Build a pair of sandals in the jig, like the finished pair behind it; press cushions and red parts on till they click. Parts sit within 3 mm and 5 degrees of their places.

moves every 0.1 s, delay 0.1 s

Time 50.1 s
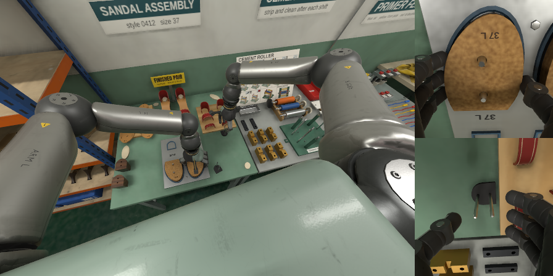C557 R526654369500600500478500598050t500465645i523532647m500533647r477532647e586553338 L486665318500600500401500489080t500549645i523454647m500451646r477452647e423557303 E481558

R499509499t500507498i500496499m500497499r500496499
R499505499t500502500i500499500m500498500r500499500
Rt500504500i500497500m500497500r500497500
Rt500499500i500500501m500499500r500501500
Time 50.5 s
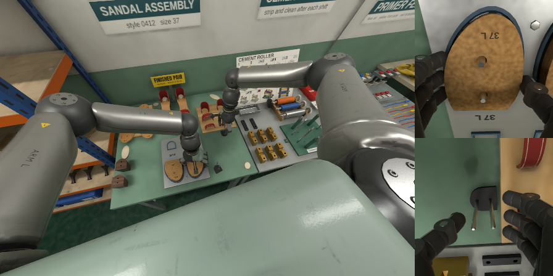C557 R526658369499600499478500597042t500470644i523529646m500530646r477529646e585555338 L486666318500600500401500489080t500549645i523454647m500451646r477452647e423557303 E481558

Rt500499500
Rt500501500i500498500m500499500r500498500 Lt500490500i500503500m500507500r500506500
R500499499t500505500i500494499m500495500r500494500 Lt500497500i500501500m500502500r500502500
Rt500509500i500491499m500492500r500491500 L499498499t500501500i500499500m500499500r500499500
Rt500511500i500489500m500489500r500489500
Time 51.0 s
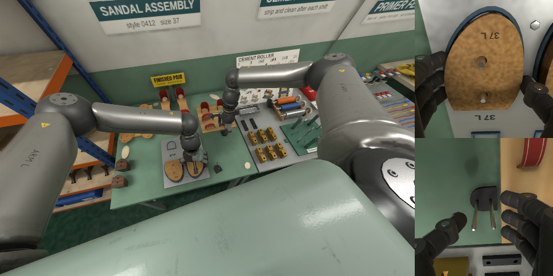C557 R526658369499600500478500597036t500472645i523525647m500527646r477526646e585555338 L486665318500600500401500489082t500550645i523453647m500450646r477451647e423557303 E481558

Rt500504500i500495500m500494500r500495500 Lt500501500i500499500m500499500r500499500
Rt500504500i500496500m500496500r500495500 Li500499500m500499500r500499500
Rt500501500i500499500m500501500r500499500 L500498498t500503500i500497500m500497500r500497500
Rt500504499i500498500m500499500r500498500 L500492498t500508500i500492500m500494500r500494500
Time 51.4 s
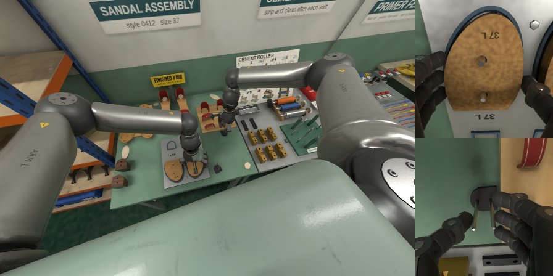C557 R526658369499600500478500597023t500479645i523518647m500520647r477518647e585555338 L486665318500600500401500489084t500551645i523452647m500449646r477450647e423557303 E481558

Rt500505498i500498499m500497499r500498499 L498486498t500507500r500494500
Rt500503499i500499499m500498499r500500499 L493484497500499500500t500505500m500497500r500496500
Ri500499499m500496499r500499499 L489485496
Rt500502500 L482486494500499500500e484488496
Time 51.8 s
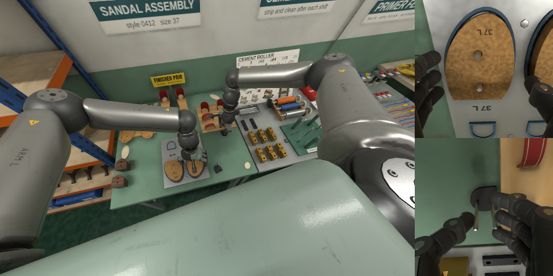C557 R526658369499600500478500597022t500481644i523516646m500520646r477516646e585555338 L484660317500600500401500488096t500557645i523445647m500444646r477444647e421554303 E481558

Rr500499500 L476487492500499500500e479487494
R499498498 L471489490500498500500
R499495498t500503499 L468491489
R498487499500498500500i500499500 L467492489500498500500
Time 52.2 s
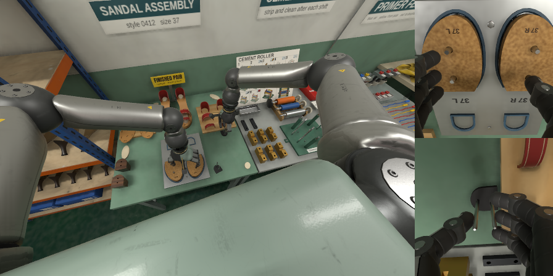C557 R526658369499600500478500597022t500480645i523516645m500520646r477516646e585555338 L474655314500600501401500486096t500557645i523445647m500444646r477444647e411549300 E481558

R496481498500494500500 L467494489
R491480496500484500500m500496499 L467494489500498500500
R485483494500473500500t500503499e489487505 L466494489e471491483
R480488493500467500500t500504499e483487506 L466495489499498500500
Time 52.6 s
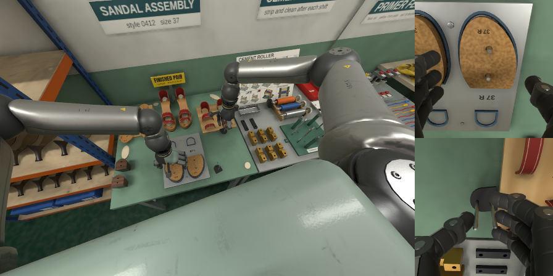C557 R524651369499600499462500592021t500481644i523515645m500520647r477516646e585552339 L459652310501600501401501484096t500558645i523445647m500444646r477444647e397547293 E481558

R479490493500464500500m500495499r500499500 L466496489499498500500
R479492492500464500500t500505499i500499500 L466496489500498500500
R480493492500464500500t500505498m500494498r500498500 L466497488
R480493492500464500500t500506498i500498500m500493498 L467496488500498501500
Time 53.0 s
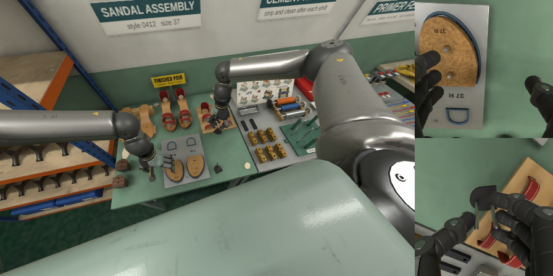C557 R515648366499600500420500560021t500482644i523515645m500520647r477515646e579549341 L445652306501600500402501481096t500558645i523445647m500444646r477444647e386544284 E481558

R480494493500464500500 L467496489
R480495493500464500500i500498500m500492498r500499500e479492504 L467497489500498500500
R480496493500464500500r500499500e480490504 L467498489500498500500e478497471
R480495492500463500500e479493503 L466499488500498500500e481497471
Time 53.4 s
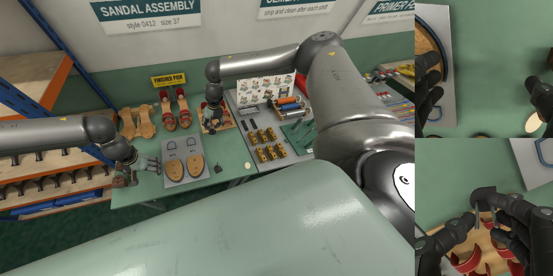C557 R506645363500600500400500509020t500482644i523513645m500520647r477513646e572544343 L430650302500600500402501478096t500558645i523445647m500444646r477444647e375542273 E481558

R480495493500464501500m500491498r500499500e480493502 L467498490500498500500e483497472
R481497493500464500500e479493502 L467500489e484500471
R481497493500464500500e478493502 L468499489500498500500e486498471
R481498492500464500500e478494501 L468501489e487501471
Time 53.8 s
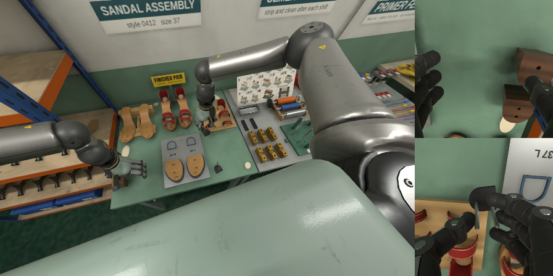C557 R498644360500600500410500456020t500482644i523512645m500520647r477513645e564541344 L416649298501600500403501476096t500558645i523445647m500444646r477444647e366541259 E481558

R481498493500464500500e477493500 L470502490500498501500
R481499493500463500500 L474504490500498501500
R481499493500464501500 L478504492e492511478
R481500493500464501500 L482506494500499500500
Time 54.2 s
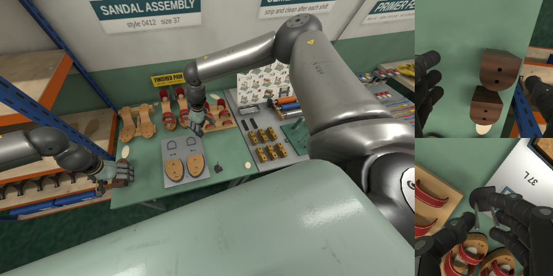C557 R489643358500600500447500415020t500482644i523512645m500520647r477512645e555537344 L403651294500600500404501473096t500558645i523445647m500444646r477444647e361542247 E481558

R481501493500464500500 L487507495
R482503493500464500500 L494504498
R482504494501465501500 L499500499
R487507495501472500500
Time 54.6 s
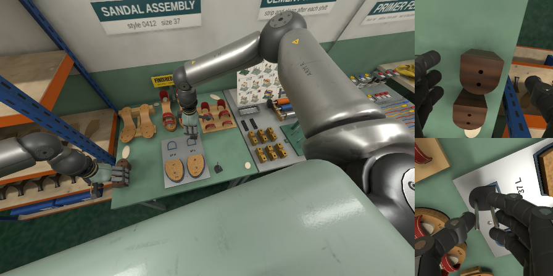C557 R481645355499600499498499400020t500482644i523512645m500520647r477512645e546536344 L398654293501600500404501472096t500558645i523445647m500444646r477444647e360546241 E481558

R491509496500481500500
R496506497500490500500
Ri500499500m500490497 L501499500
hold
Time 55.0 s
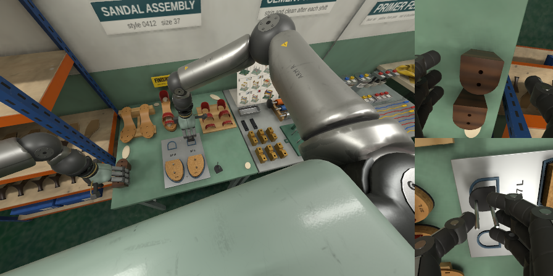C557 R477648354500600500522500402020t500482644i523512645m500520647r477512645e540537343 L399654293501600500404501472096t500558645i523445647m500444646r477444647e360546241 E481558

R501499499500500501500
R501499499
hold
hold
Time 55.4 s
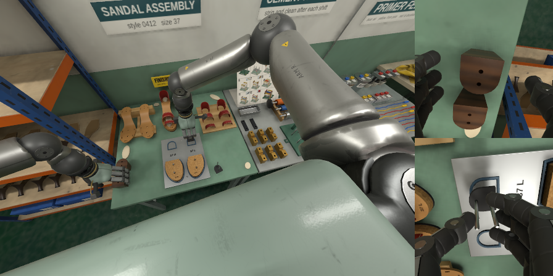C557 R477648354499600500522500403020t500482644i523511645m500520647r477512645e540537343 L398654293501600500404501472096t500558645i523445647m500444646r477444647e360546241 E481558

R502499499 L502499499
R503500500
R503500500 L502499500
hold
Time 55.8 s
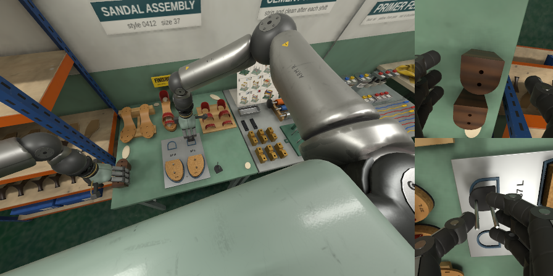C557 R477649354499600500522500402020t500482644i523511645m500520647r477512645e540537343 L399654293501600500404501472096t500558645i523445647m500444646r477444647e360546241 E481558

R502499499
hold
R501502499498500499500 L502500499500501500500t500496500i500503500m500504500r500503500
R500510500494500499500 L502504500500503500500t500492500i500506500m500507500r500506500
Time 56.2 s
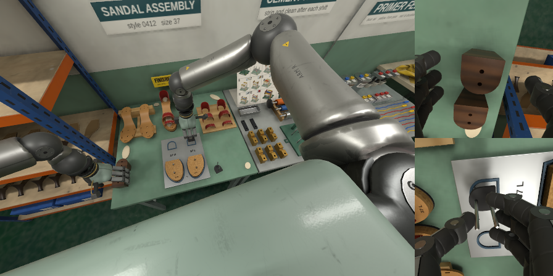C557 R477649354499600499522500402020t500482644i523511645m500520647r477512645e541537343 L399654293501600500404501473096t500558645i523445647m500444646r477444647e360546241 E481558

R499512501493500499500 L502506500500504500500t500489500i500509500m500510500r500510500
R500507501 L502504500500503500500t500490500i500511500m500511500r500511500
R501501500499499500500 L502502500500502500500i500505500m500505500r500505500
L502501499500502500500t500495500i500505500m500505500r500505500
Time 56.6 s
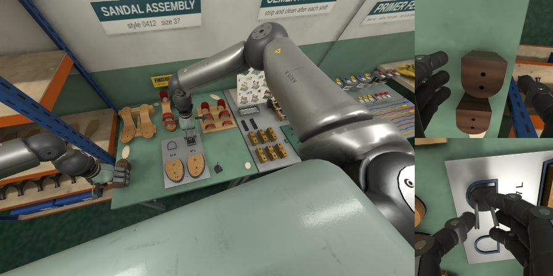C557 R477653354501600492522492403020t500482644i523511645m500520647r477512645e538540342 L399656293501600500403501477075t500548645i523454647m500454646r477454647e360546242 E481558

L502504499t500504500i500501500m500502500r500501500
L502509499501501501500t500501500i500504500m500504500r500504500
L501512499t500502500i500502500m500502500r500502500
Rt500505499m500489496r500499500 L501510500t500497500m500501500
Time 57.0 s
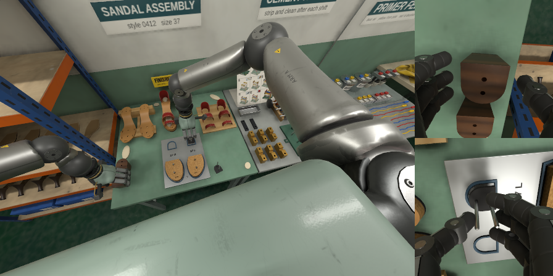C557 R477653354501600492523492403020t500482644i523511645m500520647r477512645e538540343 L399659294500600501402500479072t500548645i523457647m500458646r477457647e360548243 E481558

L501506500t500498500m500501500
Lt500494500i500503500m500503500r500503500
L501500499t500498500i500501500m500500501r500501500
Lm500501500
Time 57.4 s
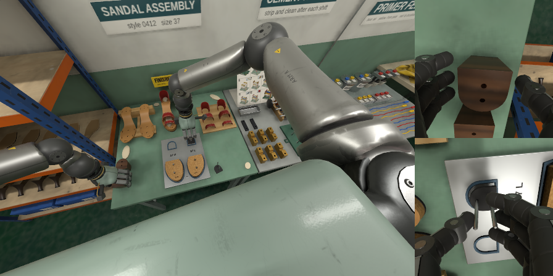C557 R477653354501600492523492403020t500481645i523511645m500519647r477512645e538540343 L399662294500600501402500479068t500545645i523459647m500459646r477459647e361549244 E481558

Rm500492497 Lt500499500i500499500m500499500r500499500
R501499499t500505499i500501500m500492498r500501500
R501500498502500501500 Lm500499500
R501500498504500501500
R502500498m500493498
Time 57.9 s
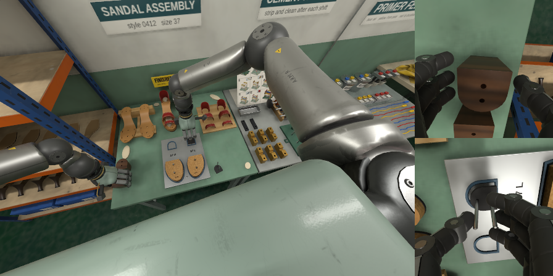C557 R477653354500600494523494403020t500481645i523512645m500519647r477512645e538540343 L399662294500600501402501479067t500544645i523459647m500459647r477459647e361549244 E481558

R502501498502500500500t500504499r500501500
R501503499i500501500m500494498
R501504499
R501503500t500503499
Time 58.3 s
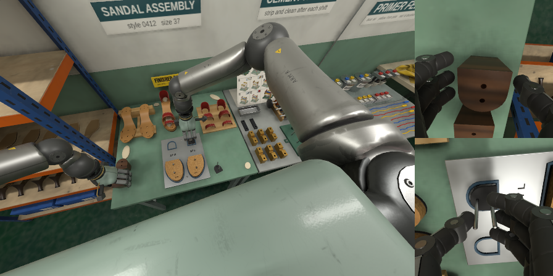C557 R477654354500600497523497403021t500481645i523513645m500520647r477513645e538541343 L399662294500600501402500479067t500544645i523459647m500459647r477459647e360549244 E481558

R501503500t500504499m500493498
R502503499 L502499499
R502502499t500505498
hold
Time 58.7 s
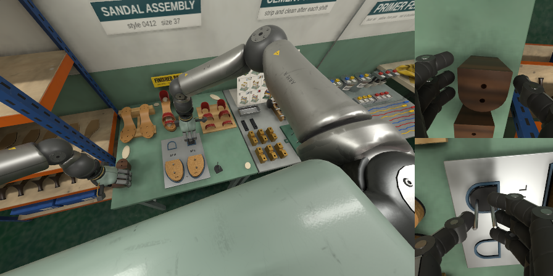C557 R477656354500600496523497403021t500481645i523513645m500520647r477513645e538542343 L399662294500600501402500479067t500544645i523459647m500459647r477459647e360549244 E481558

hold
R501499499t500504499m500494498 Li500501500m500501500r500501500
R501498499t500501500m500498499 L501500499t500496500i500505500m500505500r500505500
Rt500499500m500501500 Lt500492500i500508500m500508500r500508500
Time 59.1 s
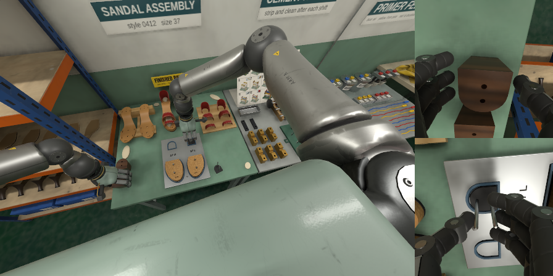C557 R477656354500600496523497403021t500481645i523513645m500520647r477513645e538542343 L400662294500600501402500479067t500544645i523459647m500459647r477459647e360549244 E481558

Ri500501500r500501500 Lt500489500i500511500m500511500r500511500
Rt500499500i500502500r500502500 L501499500t500499500i500501500m500501500r500501500
R501498500t500499500m500501500 Lt500494499i500503500m500503500r500503500
R501491500t500497500i500504500m500503500r500504500e498494499 Lt500498500i500502500m500502500r500502500
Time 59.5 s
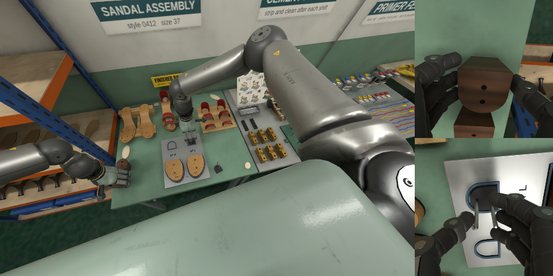C557 R477655354500600497523497403023t500480645i523514645m500521647r477514646e538542343 L399662294500600501402500479052t500537645i523466647m500466647r477466647e360550244 E481558

R502484499t500493500i500508501m500506500r500508501e501487499 Lt500495500i500505500m500505500r500505500
R504481496t500491500i500512501m500508500r500512501 Lt500498500i500501500m500501500r500501500
R506481494m500505500 Lt500493498i500503499m500504499r500503499
R508482491500499500500m500502499 L502497499t500488497i500505499m500506499r500505499
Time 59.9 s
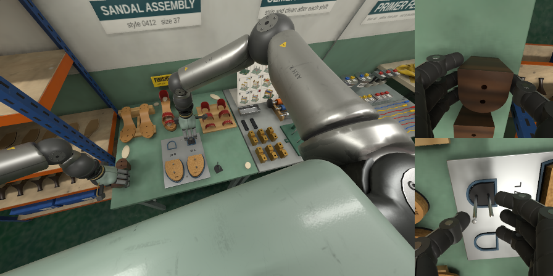C557 R478648353500600497523497403036t500474645i523523646m500527647r477523646e539537343 L399661294500600501402500479048t500534645i523469647m500468647r477469647e361549244 E481558

R512483487500497500500i500503500r500503500 L502495500t500487497i500506499m500508499r500506499
R518487480500496501500i500502500r500502500 L507488504t500487497i500507499m500509498r500506499e502492508
R524491474500496501500 L515481509i500507499m500510498r500506499
R527495472500495500500 L526477517
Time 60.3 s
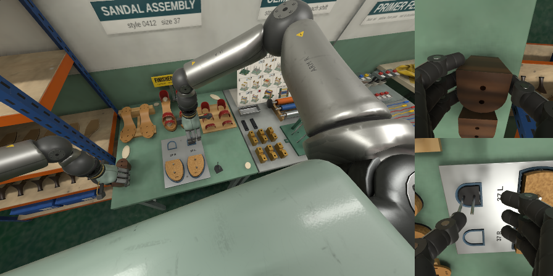C557 R484643346500600497527497404040t500471645i523527646m500528646r477527647e546532343 L401659295500600501402501479045t500531644i523471646m500469647r477471646e361548245 E481558

R527497471500495500500 L535477525
R527498470500495500500 L541478530
R527500471500495500500 L542480530e523489545
R527501470500495500500 L543481531t500489498i500505499m500509498r500505499e527490545
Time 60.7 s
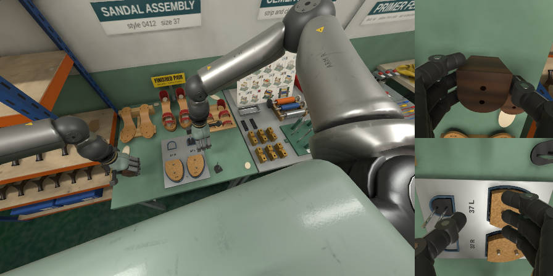C557 R494642334499600498534498406040t500470645i523528646m500528646r477528647e556530343 L416650305500600501402500479045t500532644i523471646m500469647r477471646e366545258 E481558

R527502470500495500500e515499499 L543481531500499500500e530491542
R526504471500495500500e513500499 L544482530e532493540
R525506472501495500500 L544483530m500508499e534493538
R522508475500495500500 L543485530e536492535
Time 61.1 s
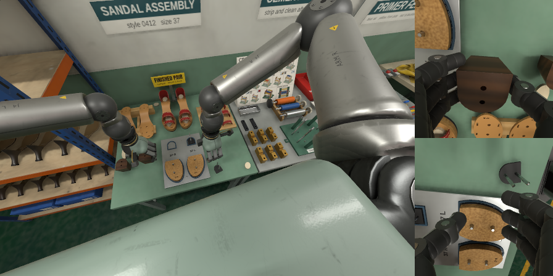C557 R505643322499600498541499409040t500470645i523528646m500528646r477528647e563529342 L434642319500600500402500478045t500532645i523471646m500469647r477471646e378540277 E481558

R519509478500496500500e511515502 L543485531e541484533
R514510484500497500500e511522502 L543486531e543485531
R510510488500498500500e508519502 L544486531t500490498i500504499r500504499e544491528
R506507493 L543487531501499499500e545497525
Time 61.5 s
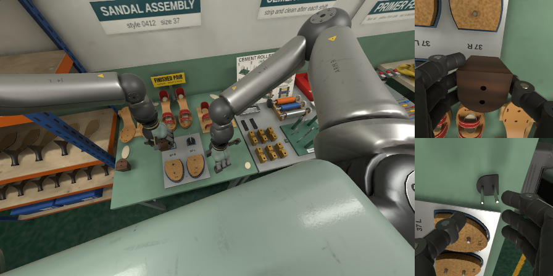C557 R513647313499600499546499411040t500470645i523528646m500528646r477528647e567535343 L453636332500600500402500478045t500532645i523471646m500469647r477471646e396535291 E481558

L542489530e546498522
L542491530
L539494527500500500500
L531499521
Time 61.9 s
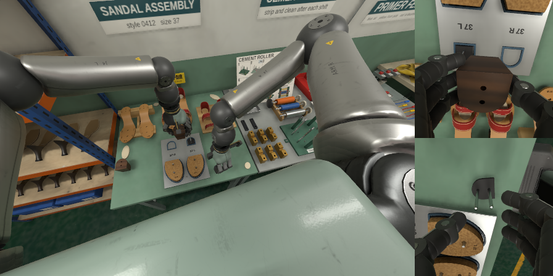C557 R513649312499600499547499412040t500470645i523528646m500528646r477528647e568537343 L471632346500600500403500477045t500532645i523471646m500469647r477471646e415533301 E481558

L522503515
L509503507
R499499498 L502501501
hold
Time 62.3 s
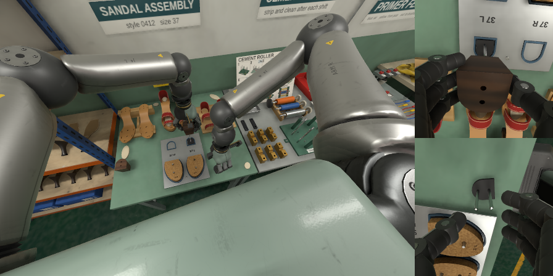C557 R513649312499600499547499411040t500470645i523528646m500528646r477528647e567537343 L479633351500600500403500477045t500532645i523471646m500469647r477471646e427535304 E481558

hold
hold
hold
R499499499 L499499498
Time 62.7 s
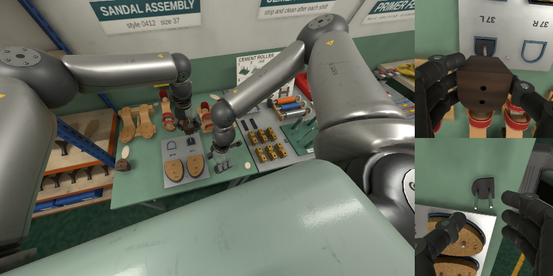C557 R513649312499600499547499411040t500470645i523528646m500528646r477528647e568537343 L480633351500600500403500478045t500532645i523471646m500469647r477471646e428535304 E481558

R498499499 L498499498
L497499498
hold
hold
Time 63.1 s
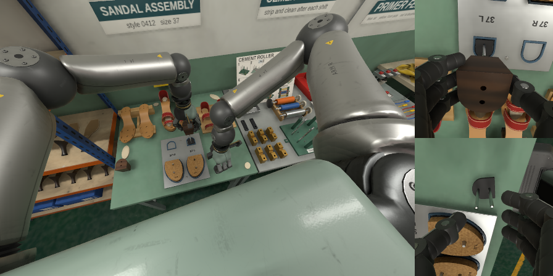C557 R513649312499600499547499411040t500470645i523528646m500528646r477528647e568537343 L479633351500600500403500478045t500532645i523471646m500469647r477471646e427535304 E481558

hold
L500504499502500500500
L500510499503500500500
L499512498503500500500
